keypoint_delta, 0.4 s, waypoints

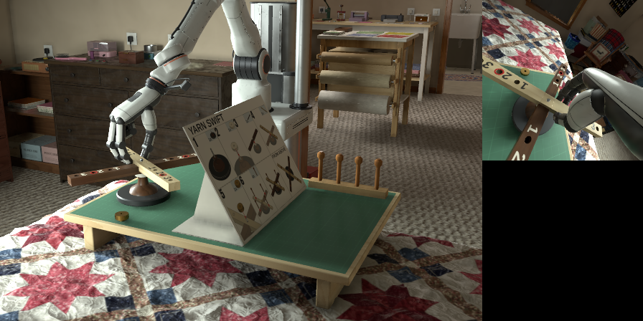R -298 467 1508, 0 100 -2, -85 -2 -53, 26, tips 21 42 176, 34 89 178, 9 89 178, -15 61 79, -31 60 73. Base. Camera 1348, 0 30 95, 100 0 0

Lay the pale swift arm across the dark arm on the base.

R503499501488501493512501508t506534488i497483494m498484493r500501499l501499500 B500500500
